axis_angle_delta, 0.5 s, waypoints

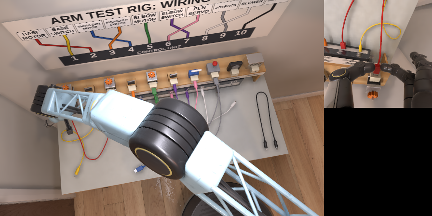R 756 602 141, 22 5 -97, -6 100 4, 11, tips 0 -19 158, 30 95 176, 0 16 160, -30 95 176. Base. Camera 362 338 1157, 28 -8 -96, -27 -96 0

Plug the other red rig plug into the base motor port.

position: 1.1 -0.2 -0.1; rotation: -0.66 -0.43 -0.62 0.9; gripper: 0.0; thumb: 0.0 1.4 -0.8; index: 0.0 0.0 0.0; middle: 0.0 -2.2 -1.2; ring: 0.0 0.0 0.0
base: 0.0 0.0 0.0
